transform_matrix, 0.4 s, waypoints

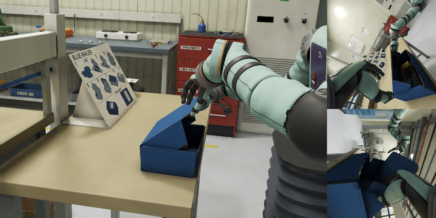R 453 -94 911, 69 36 -63, -4 89 46, 0, tips 12 32 103, 15 42 104, 4 44 104. L 417 142 1011, 32 -16 -93, -38 88 -28, 44, tips 12 -11 104, 18 -68 106, 3 -68 105. Base. Camera 317 976 1255, 19 -94 -29, -98 -21 4
right matrix: -0.726 -0.039 0.686 0.453 0.290 0.888 0.358 -0.094 -0.623 0.459 -0.633 0.911; gripper: 0.000; thumb: 0.012 0.032 0.103; index: 0.015 0.042 0.104; middle: 0.004 0.044 0.104
left matrix: -0.867 -0.384 0.316 0.417 -0.449 0.879 -0.163 0.142 -0.215 -0.284 -0.934 1.011; gripper: 0.044; thumb: 0.012 -0.011 0.104; index: 0.018 -0.068 0.106; middle: 0.003 -0.068 0.105
base: 0.000 0.000 0.000

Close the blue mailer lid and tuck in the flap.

right matrix: -0.728 -0.040 0.684 0.454 0.288 0.888 0.359 -0.094 -0.622 0.458 -0.635 0.910; thumb: 0.017 0.047 0.097; index: 0.017 0.029 0.097; middle: 0.004 0.040 0.103
left matrix: -0.727 -0.642 0.242 0.437 -0.681 0.717 -0.146 0.042 -0.080 -0.271 -0.959 1.031; gripper: 0.056; thumb: 0.012 -0.003 0.104; index: 0.018 -0.075 0.106; middle: 0.004 -0.076 0.105
